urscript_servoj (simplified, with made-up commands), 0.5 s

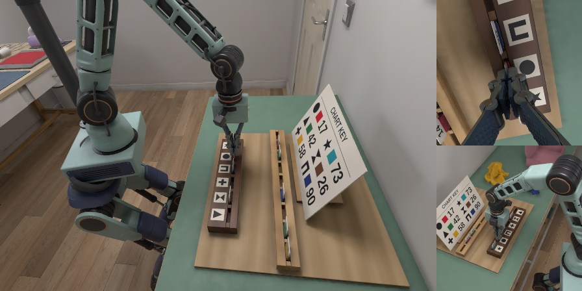R joints -15 19 -36 120 15 45 -105, 415 -114 73, 1 -1 -100, -97 26 -1, 0. Torso joints 307. Camera 333 -673 592, 4 75 -66, 99 -14 -9
servoj([-0.2677, 0.3255, -0.6299, 2.0957, 0.2624, 0.7863, -1.8311])
rq_move(255)
set_torso([0.307])

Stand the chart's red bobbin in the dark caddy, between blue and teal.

servoj([-0.2686, 0.3232, -0.6308, 2.0946, 0.2600, 0.7892, -1.8292])
rq_move(214)
